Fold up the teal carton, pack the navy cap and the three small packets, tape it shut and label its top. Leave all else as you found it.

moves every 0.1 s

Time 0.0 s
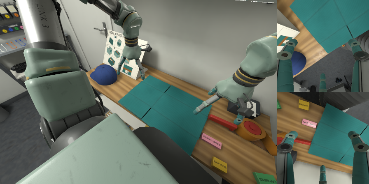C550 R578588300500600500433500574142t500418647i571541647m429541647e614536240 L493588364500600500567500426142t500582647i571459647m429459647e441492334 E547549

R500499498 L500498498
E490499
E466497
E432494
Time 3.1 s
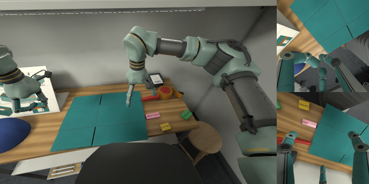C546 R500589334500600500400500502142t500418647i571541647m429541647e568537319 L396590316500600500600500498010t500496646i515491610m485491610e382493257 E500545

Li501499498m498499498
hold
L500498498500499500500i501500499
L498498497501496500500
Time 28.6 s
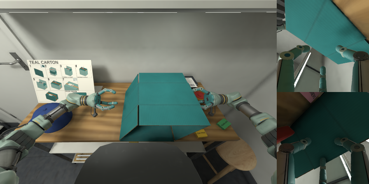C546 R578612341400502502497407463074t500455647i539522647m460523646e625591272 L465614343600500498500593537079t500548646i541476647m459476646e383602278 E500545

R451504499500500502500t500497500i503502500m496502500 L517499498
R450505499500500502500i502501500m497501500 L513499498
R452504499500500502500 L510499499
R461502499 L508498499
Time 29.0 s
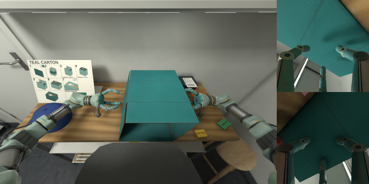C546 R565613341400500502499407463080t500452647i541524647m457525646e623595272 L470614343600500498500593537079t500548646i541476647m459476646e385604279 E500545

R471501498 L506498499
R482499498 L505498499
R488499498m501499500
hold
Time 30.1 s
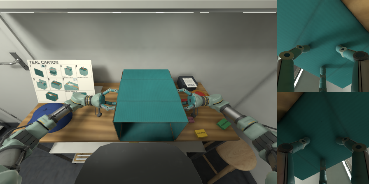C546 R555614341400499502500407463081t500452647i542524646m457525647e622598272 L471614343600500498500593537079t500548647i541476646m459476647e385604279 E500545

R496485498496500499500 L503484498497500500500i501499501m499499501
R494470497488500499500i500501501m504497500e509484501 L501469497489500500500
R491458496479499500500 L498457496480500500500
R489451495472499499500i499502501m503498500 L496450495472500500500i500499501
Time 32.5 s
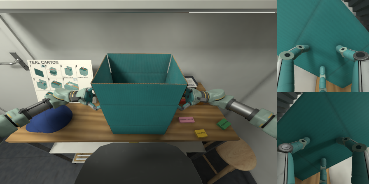C546 R544597335400499503503462593080t500452647i543525647m461525646e631583270 L460598337600500499499537407080t500548646i542476647m459475647e371584275 E500545

Rm500497501
Rm499497501
Ri499500500 Li502499500m498500500
Rm498497501 L503499498
R500499498m497497501 L500499498i501499500
R505498498i498499500 L495497498
R513492498502499500500m496497501 L487490495503501501500m497500500
R520481499505499500500i499499500m498499500 L481479491506500501500i500500501m499500500
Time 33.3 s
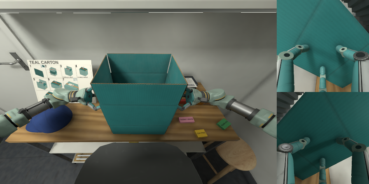C546 R545597335400499502502462593080t500452647i541524647m458522647e631582270 L459597336600500498498538407082t500548646i543475647m458476647e370583274 E500545

R518464500508499499500m500501500 L482463484508500501500i499501500
R512450501509499499500m501502500 L489450478509500501500
R504443501509500500500 L496445475508500500500m501501500
R498446501508500501500 L502447476507500499500i499500500
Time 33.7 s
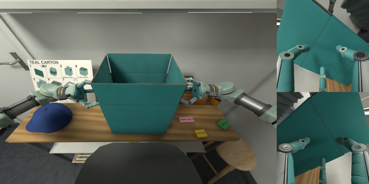C546 R549587335400500501501455589080t500452647i541524647m458523647e633576269 L454587332600501499498545411081t500548646i542476647m457475647e365576269 E500545

R491460500 L509462483505500499500
R486477500 L514477490
R487489500 L513489495
hold
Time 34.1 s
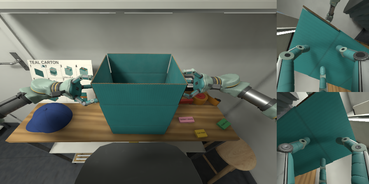C546 R546575336400500501501450587080t500452647i541524647m459524647e633574270 L457575327600500499499550413080t500548646i542476647m458476647e363573267 E500545

hold
hold
hold
hold
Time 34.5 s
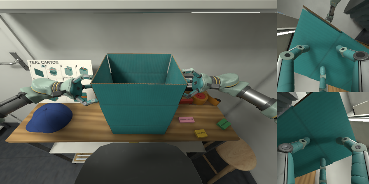C546 R545575336400499501502450587080t500452647i541524647m459524647e633574271 L458575327600500499499550413080t500548646i542476647m458476647e363573267 E500545

hold
hold
L501500499
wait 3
R499499498 L502499499
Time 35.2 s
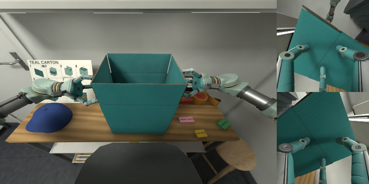C546 R545575336400499501502450587080t500452647i541524647m459524647e633574270 L458575327600500499499550413080t500548646i542476647m458476647e363573267 E500545

R497499498 L504499499
R495499499 L505498499
R494498499500500499500 L506498499
R495498499500500496500 L505498499500500503500
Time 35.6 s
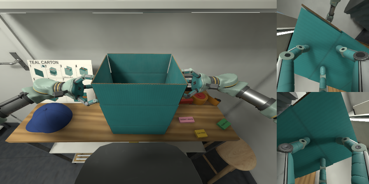C546 R544575336400500502502450587080t500452647i541524647m458524647e633574271 L460575327600500499499550413080t500548646i542476647m458477647e363573268 E500545

R496497498500500493500 L504498498500500507500
R496497498500500491500m500500499 L504497498500501509500m500499500
R496497498500500490500 L504497498500501510500
Ri501500500 L503498499500501508500
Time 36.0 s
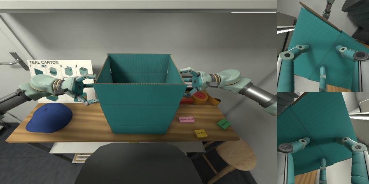C546 R544574336400508502498450587080t500452647i541524647m458524646e633571271 L460575327600508499495549413080t500548646i542476647m459476646e363571268 E500545

L503498499
R497499498500500498500
hold
Rt500500499 L502499498m499499501
hold
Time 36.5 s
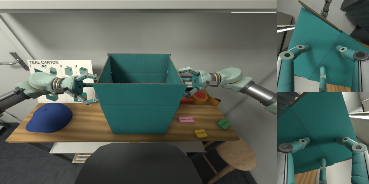C546 R543574336401511502496451587080t500452647i541524646m459524646e633570272 L460575327599512498493549413080t500548646i542476647m459476646e363569269 E500545

R498499499500500498500 L502499498501500502500
R496498498500499492500 L504498498501500508500
R494498498500499484500t500500501m500500501 L506498498500501515500
R493499498500499478500 L508499499500501521500i499502500
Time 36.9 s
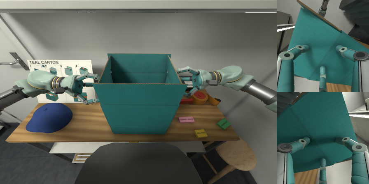C546 R543574336402517502493451587080t500452646i542524646m459524646e634568272 L461575327598518499490549413080t500548646i542475647m459476647e363567269 E500545

R492501498500500475500 L509501499500501525500
R491505498500500475500i500499501m499500501 L509505499500500526500
R491509499500500475500 L509509499500500525500i497503500m498500500
R492512499500500477500i498497501 L509512499500500523500
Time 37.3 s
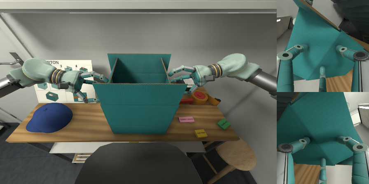C546 R542575336409541502482454587083t500452647i546527647m458524647e633560276 L462576327591542499478546414083t500548646i545473646m458476647e364560274 E500545

R492514499499499480500i495496500 L508514499500501520500i494505500e509480519
R493516499499499483500t500502499i496497500m503499499e493489513 L507516499500501517500i492505500e508474516
R494517499499499486500t500511498i485492498m514492497e492490513 L506517499499501514500i491506500e507467512
R495519498500499488500t500519496i474486496m524487494 L505518499499500512500i490506500e507469511
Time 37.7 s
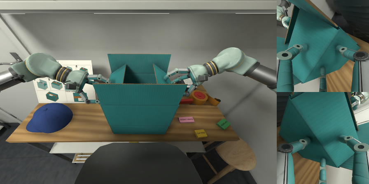C546 R541580336418557502474459587081t500455646i549527646m461522646e631555279 L464580327582557499470541414085t500548646i547474646m456476647e366553278 E500545

R496517498500499491500t500519496i469483494m525486493 L503518498499500510500i489507500m502500500e507473509
R498509498500500495500t500507499i477487496m512495498 L502514498i487507500e506480507
R501498499499500500500t500502501i490494499m502501501 Lt500493500i489506500m509503500e505488506
R508484502499500506500t500496502i498499500m494505503 Li490505500
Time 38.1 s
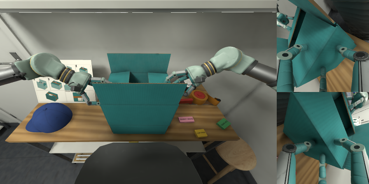C546 R541582336421562502471460587050t500469644i536521646m476512642e630553280 L464584327577564499467539414084t500547646i547473646m457476646e367546279 E500545

R516471507499500511500 Li491505500
R525461517500500515500t500496501i499500500m495505502
R529456527500500517500t500489501i503503501m489507502
R524458539501503516500t500487501i506504501m488508502 Lm505502499
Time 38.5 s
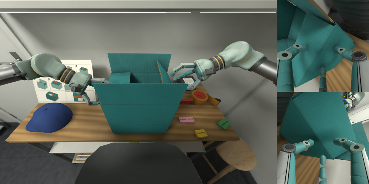C546 R547572341414551502477457587062t500462646i536521646m468518646e631554279 L464584327577564499467539414080t500543646i549472647m460478647e368545279 E500545

R514465548501506512500
R501473553501509508500m495503500
R491479551500510504500 Lt500500499i491504500m502500500
R477487537500508501500 Lt500501500i493504500m500499500
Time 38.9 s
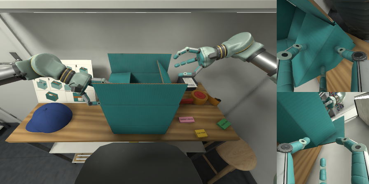C546 R549562356409541508488455588079t500452646i541524647m459524647e626553286 L464585327577564499467538414079t500543646i549472647m461479646e368545279 E500545

R466495522 Lt500502500i494503500m499498500
R462503509501502498500
R465509503 Lt500502500i495502500m498497500
R471514501502499498500 Lt500503501i492504501m498497501
